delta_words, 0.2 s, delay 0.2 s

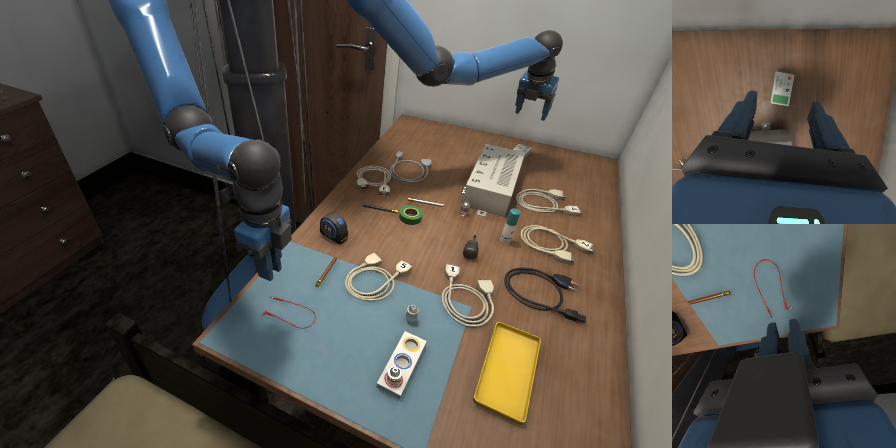R -121 545 531, 0 100 0, -47 0 -88, 16. L 607 528 1191, 22 94 27, 77 0 -63, 68. Base. Camera 692, 0 64 77, 100 0 0

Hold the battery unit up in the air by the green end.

R down 37 L right 1 down 37 B500500500
